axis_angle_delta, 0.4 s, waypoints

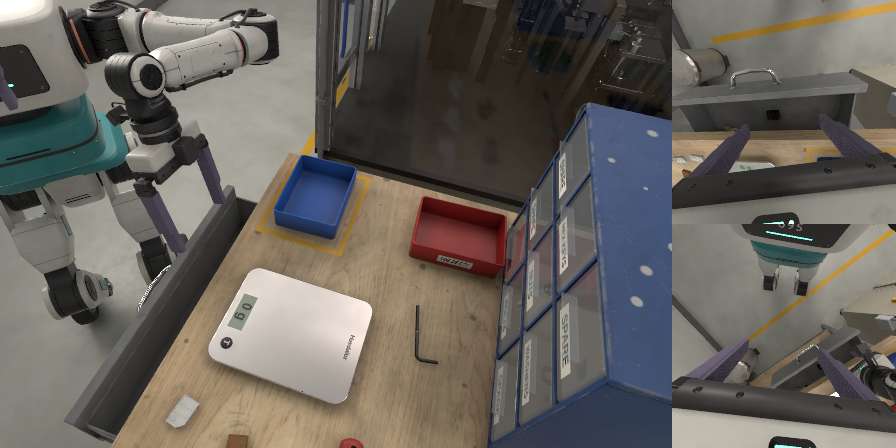R 372 21 418, 0 0 -100, 0 100 0, 128. L 486 272 188, 30 7 -95, -70 69 -17, 128. Camera 1001 258 781, -54 31 -79, 45 89 5

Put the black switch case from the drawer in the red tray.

right position: 0.0 0.0 0.0
left position: 2.9 -1.5 -2.1; rotation: 0.98 -0.22 0.03 7.8; gripper: 8.8
